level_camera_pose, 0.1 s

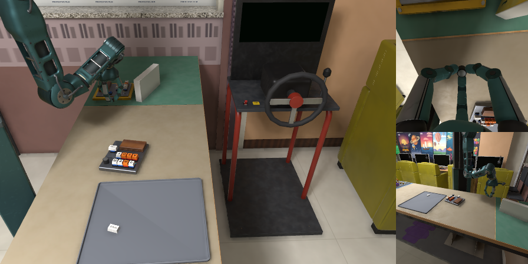R -362 619 1102, 2 100 1, 85 -1 -52, 16, tips 0 -17 152, 14 8 152, -13 8 152. Base. Camera 1495, 0 58 81, 100 -1 0
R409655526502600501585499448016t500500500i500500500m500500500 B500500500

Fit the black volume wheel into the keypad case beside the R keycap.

R408655543500600501589500455001t500504498i495496497m504497498
